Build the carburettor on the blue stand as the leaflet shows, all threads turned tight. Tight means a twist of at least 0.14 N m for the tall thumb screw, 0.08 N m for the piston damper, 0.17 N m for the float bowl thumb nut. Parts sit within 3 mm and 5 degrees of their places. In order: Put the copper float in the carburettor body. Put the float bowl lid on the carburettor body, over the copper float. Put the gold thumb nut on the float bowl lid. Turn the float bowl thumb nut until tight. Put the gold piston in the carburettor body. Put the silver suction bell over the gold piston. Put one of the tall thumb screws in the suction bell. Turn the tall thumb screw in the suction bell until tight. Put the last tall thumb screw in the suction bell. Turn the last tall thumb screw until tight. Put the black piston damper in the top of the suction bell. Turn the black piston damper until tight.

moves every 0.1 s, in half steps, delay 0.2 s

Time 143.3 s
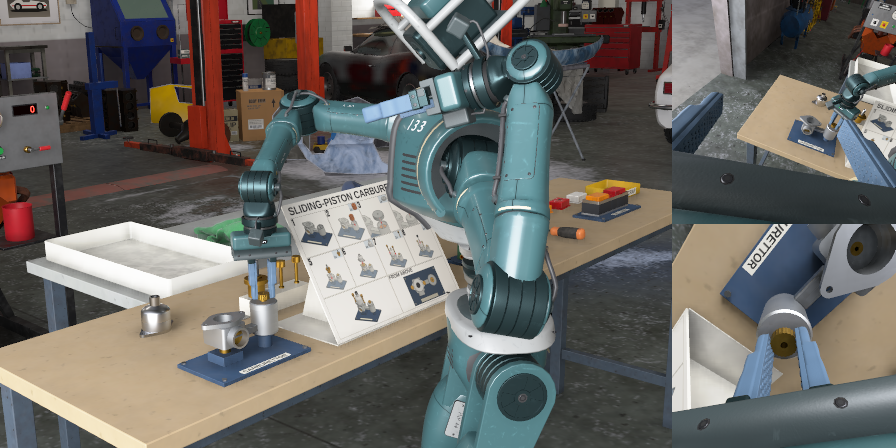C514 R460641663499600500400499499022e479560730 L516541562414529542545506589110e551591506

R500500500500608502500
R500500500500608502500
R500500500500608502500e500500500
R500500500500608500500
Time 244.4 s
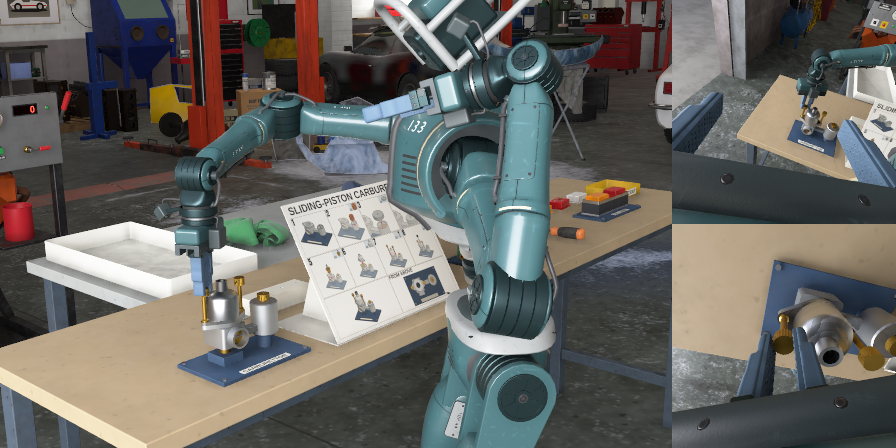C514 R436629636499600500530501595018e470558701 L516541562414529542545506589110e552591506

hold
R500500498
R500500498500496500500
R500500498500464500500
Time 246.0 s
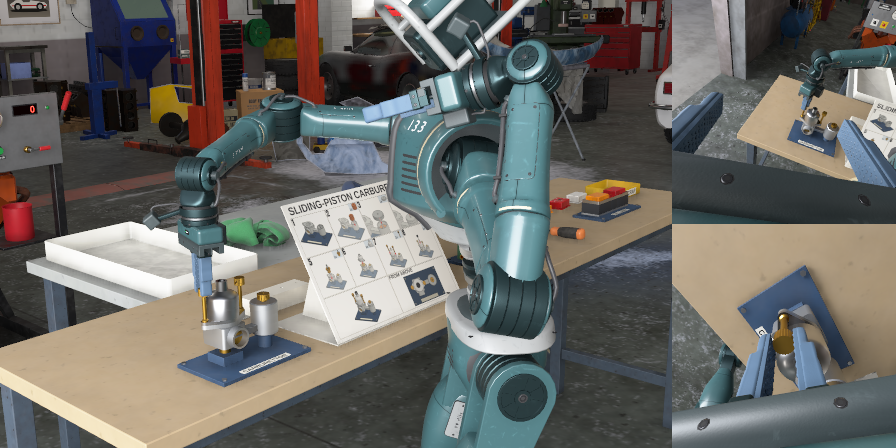C514 R436629636499600500452500588018e470559702 L516541562414529542545506589110e551591506

R500500502500574500500
R500500502500596500500
R500500502500602500500
R500500502500602500500e502484498
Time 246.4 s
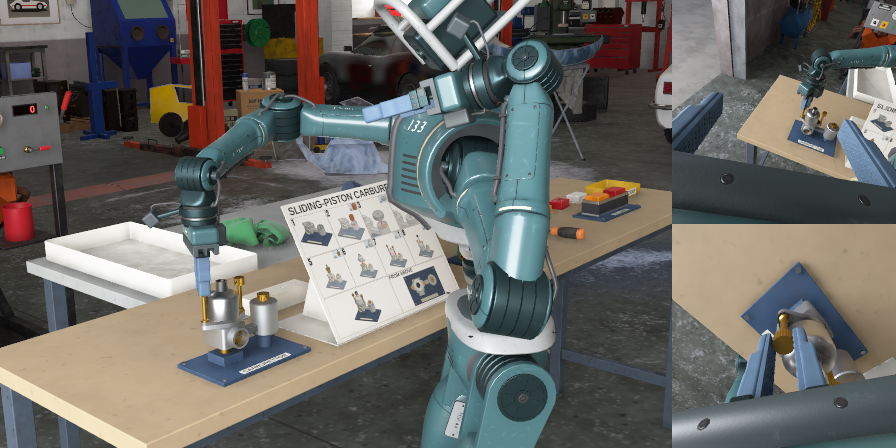C514 R436629636499600500487500599018e470558701 L516541562414529542545506589110e551591506

R500500502500602500500
R500500502500602500500
R500500502500604500500
R500500502500604500500
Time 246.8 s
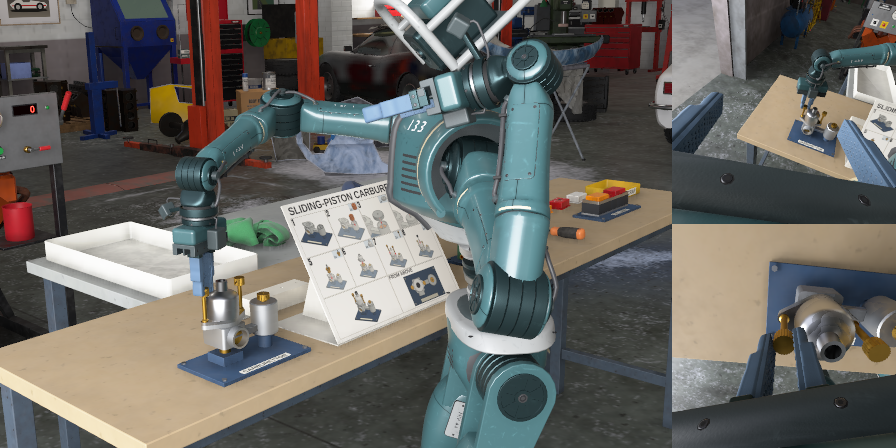C514 R436629636498600500558501581019e471556701 L516541562414529542545506589110e551591506

R500500502500600500500
R500500500498568498500
R500500498498526500500
hold
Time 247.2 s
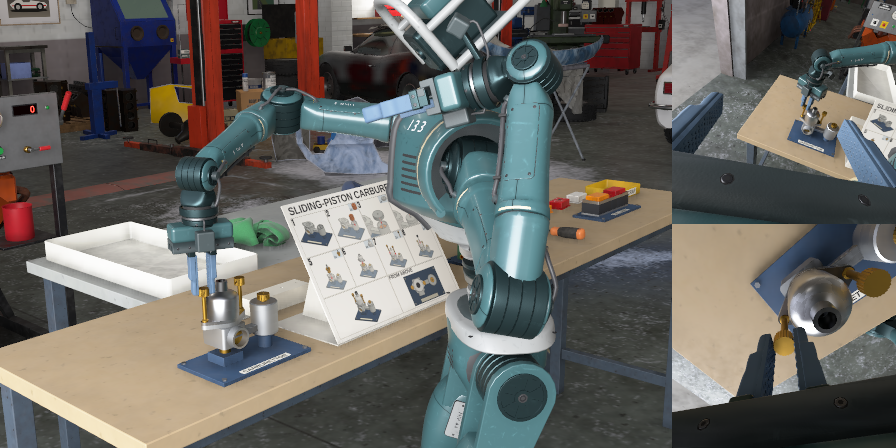C514 R436629637498600500597502522019e471554700 L516541562414529542545506589110e551591506

R500500500500502500500
R500500500500502500510
hold
hold
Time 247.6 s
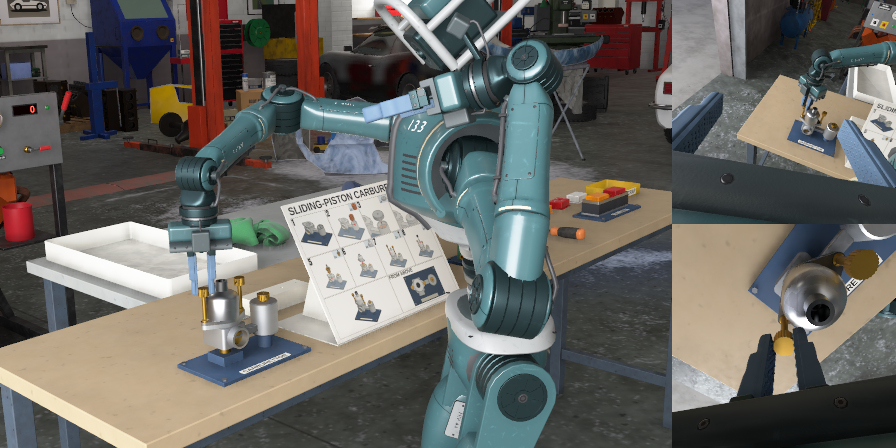C514 R436629637499600499599502517021e471554700 L516541562414529542545506589110e551591506

hold
hold
R500488500
R500472500500500500512
R500450504500498502500
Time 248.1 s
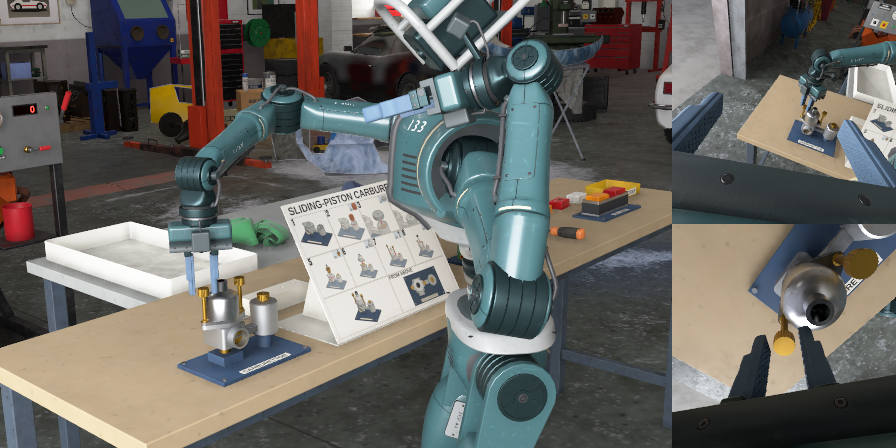C514 R436629637499600499599501516028e471554701 L516541562414529542545506589110e551591506

R500432512498494506500
R504426534496482512500
R509428560496470516500
R513448582498462516500
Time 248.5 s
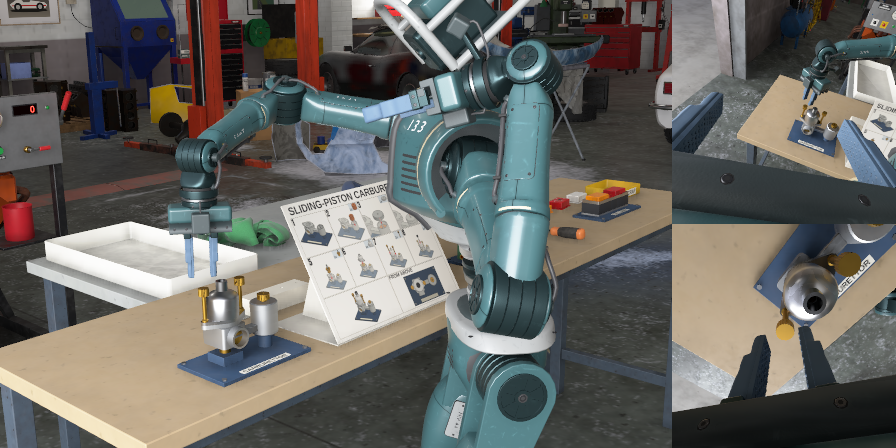C514 R436617638495600498598505520028e473546707 L516541562414529542545506589110e551591506

R515470596502456518500
R517490600506452518500
R519502602510452518500e557498595
R519510602514454516500
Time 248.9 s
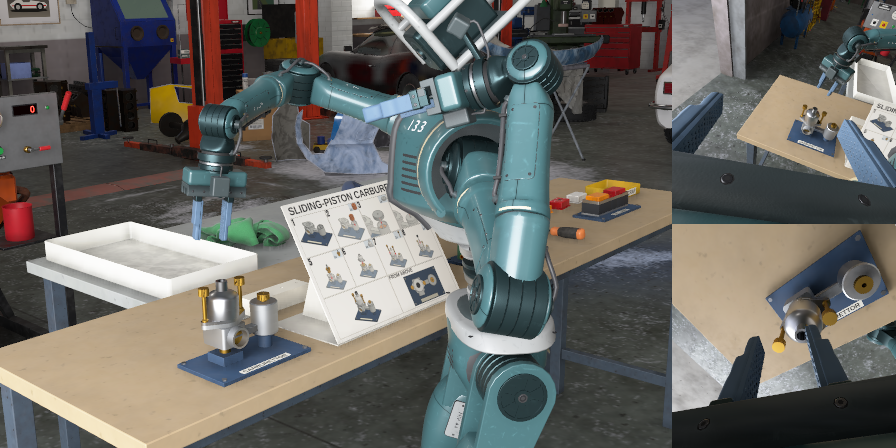C514 R439607657482598494586518548040e483543730 L516541562414529542545506589110e551591506

R521512602516454516500
R525514602518454512500
R529516602522454508500
R535516600524456504500
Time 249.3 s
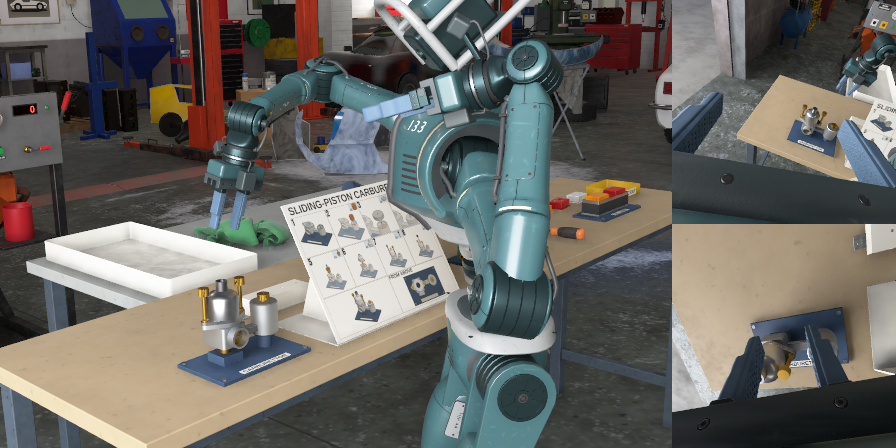C514 R443609680471596496560521577040e497546749 L516541562414529542545506589110e551591506

R539516598524456502500e579524557
R543516596524454498500e584524551
R547514594524456494500
R553516592522456488500
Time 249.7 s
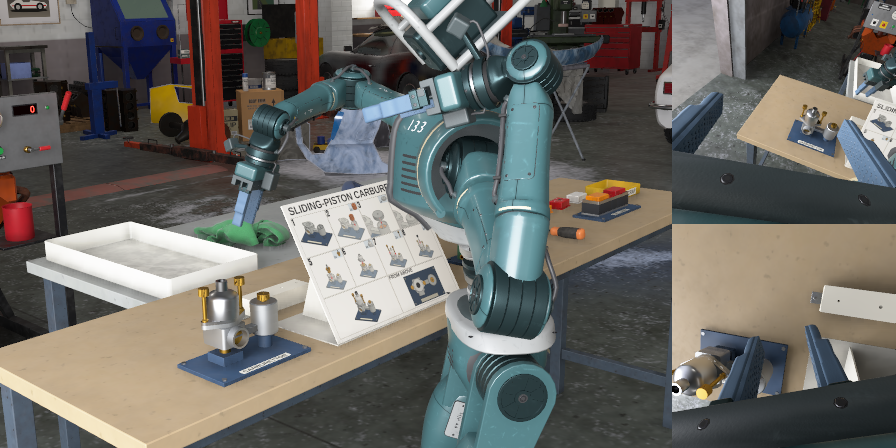C514 R451613702468595502530508595040e514552762 L516541562414529542545506589110e551591506

R557516591520454486500
R561516589518454482500
R565516585516454480500
R567520583512452480500
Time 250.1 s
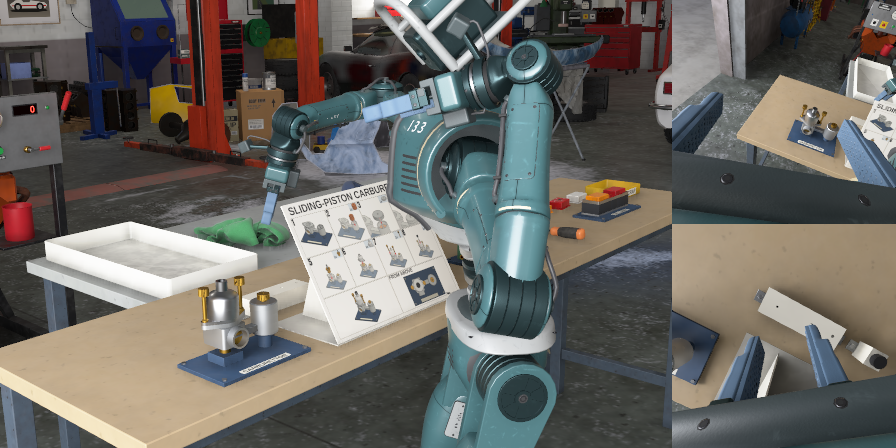C514 R462616723474596508496491600040e534562770 L516541562414529542545506589110e552591506

R567526581508452480500
R563536577504452480500
R559548573500452480500e570540489
R551560562496456482500e556528489
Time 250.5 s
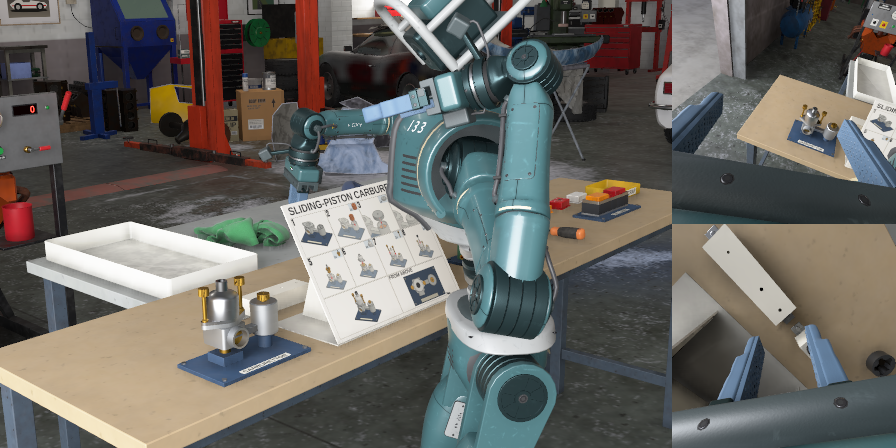C514 R477621741485599508460486590040e553574770 L516541562414529542545506589110e552591506

R544572548494458484500e540518490
R532574532494468488500e518506494
R518568518494482492500e506484502
R510554510496490496500e494472506
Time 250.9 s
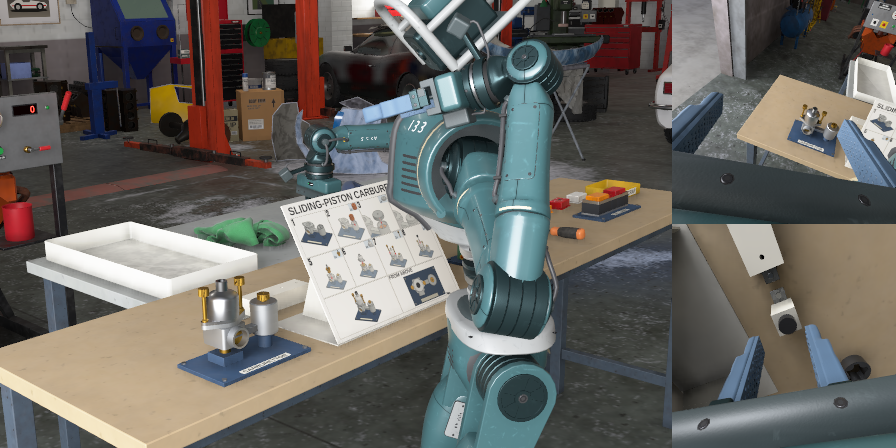C514 R487636753496600502432496573040e563578768 L516541562414529542545506589110e551591506

R504538502498496498500e486474506
R500520500e490486504
R498506500e494500500
Re500500500
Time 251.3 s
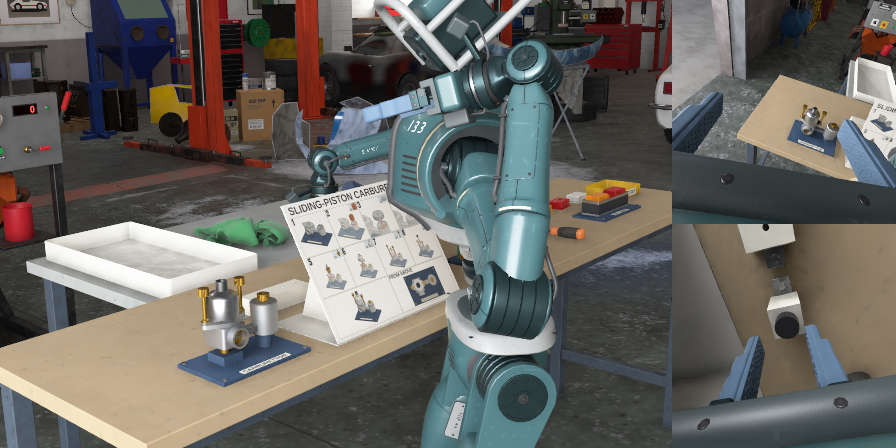C514 R489646755500600500427500568040e561573769 L516540562414529542545506589110e552591506

hold
hold
R498510502
R496520502
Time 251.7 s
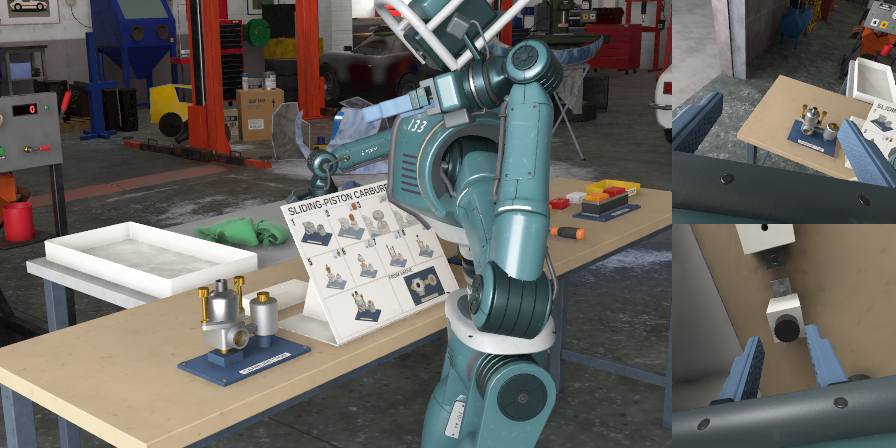C514 R489647755500600500427500568040e560573769 L516541562414529542545506589110e551591506

R496524502
R498522500e484486504
R500516500e488490502
R500512500
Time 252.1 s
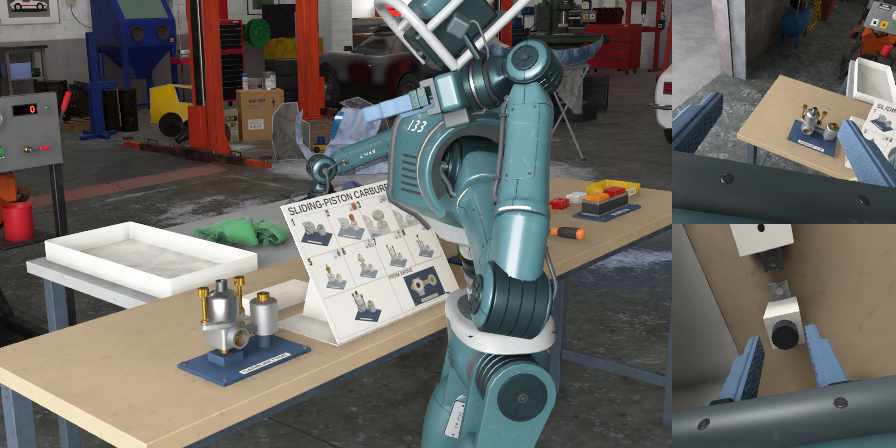C514 R488651756500600500427500568040e558571770 L516541562414529542545506589110e551591506

R500508500500500500500
hold
R500500500
R500498500500500500479
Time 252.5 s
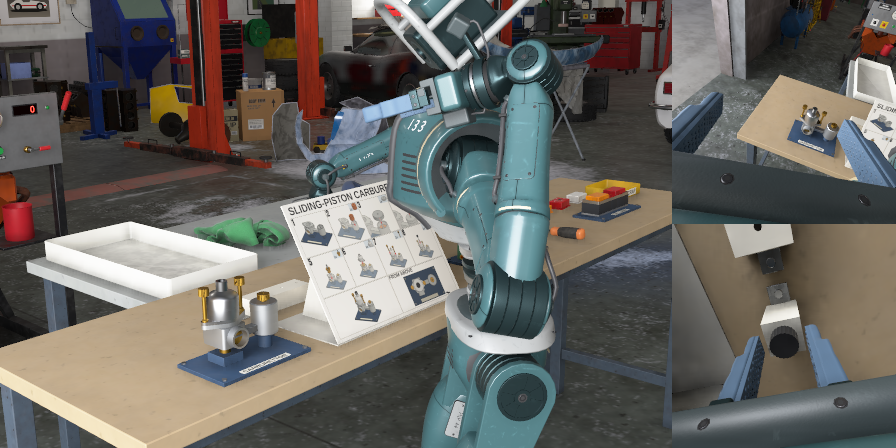C514 R488653756500600500427500568040e557571770 L516541562414529542545506589110e551591506

hold
hold
hold
hold
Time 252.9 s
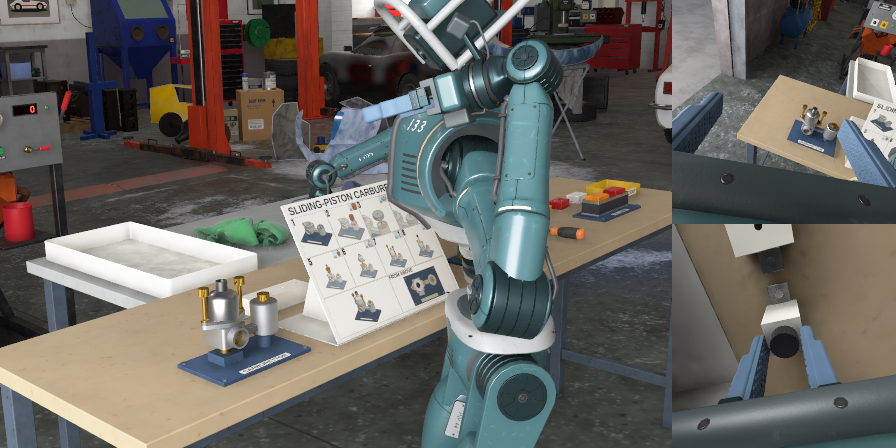C514 R488653756500600500427500568025e557571770 L516541562414529542545506589110e551591506

hold
R500500500500500500494
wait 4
R500486500
R500472500
R500468500
R500466500
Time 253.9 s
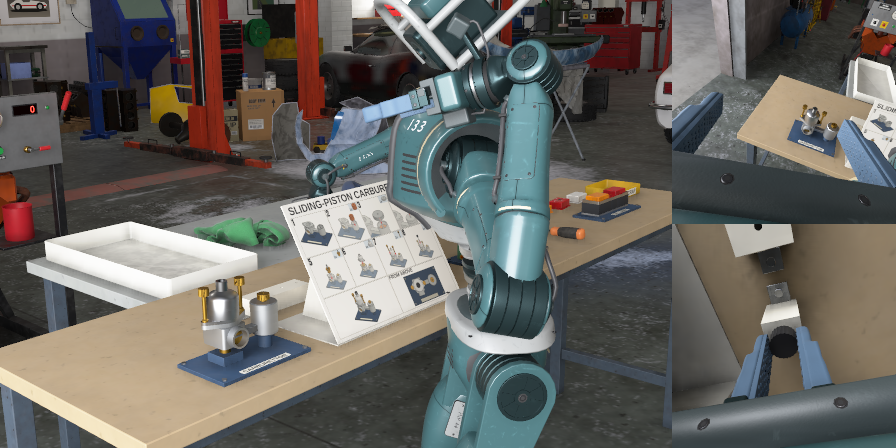C514 R488651756500600500427500568024e558571770 L516541562414529542545506589110e551591506

R500466500
R500462500
R498444498500498500500
R496426496500494500500e506506498
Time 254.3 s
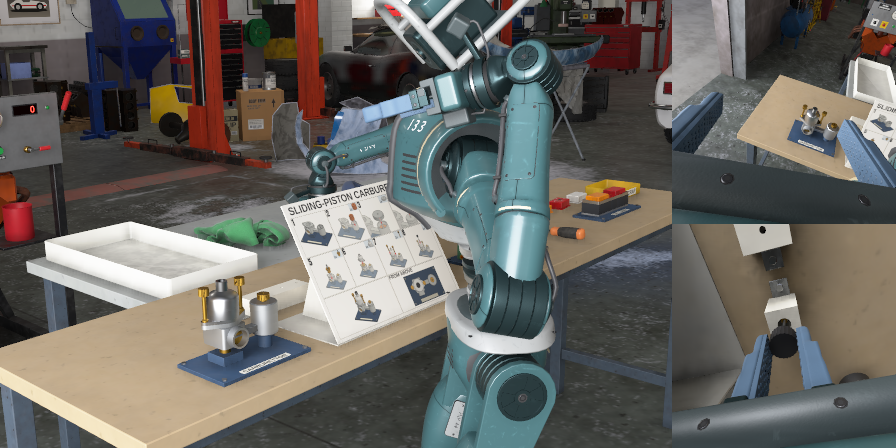C514 R488643756500600500427500568024e560571770 L516541562414529542545506589110e551591506

R490412488500484498500e494504502
R480404478500474498500e478500506
R468408462500464500500
R460422448500458500500
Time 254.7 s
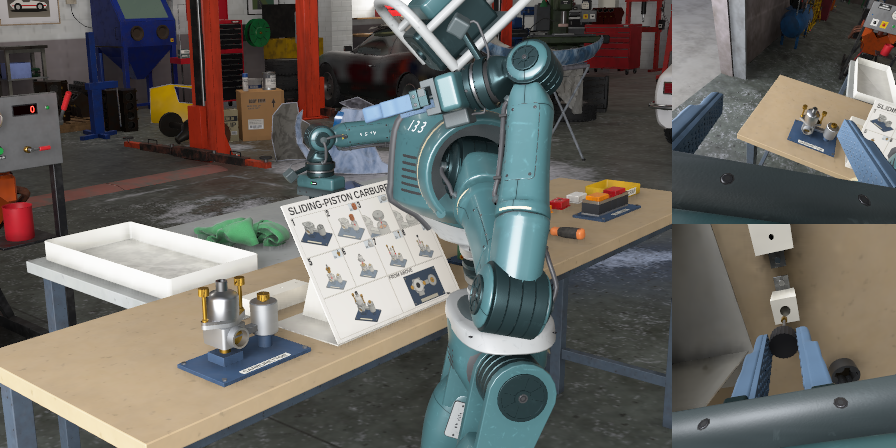C514 R487626754500600500421500562024e559572770 L516541562414529542545506589110e552591505

R451438434500456498500
R443454425500456500500
R439470419498456500500
R437482415498456500500
